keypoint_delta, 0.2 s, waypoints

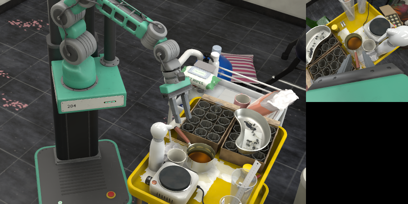R 195 1195 1393, 30 87 -40, -80 0 -60, 40. Camera 1362, 4 63 78, 100 -7 0

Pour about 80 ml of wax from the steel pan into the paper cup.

R503508499501500499501500499
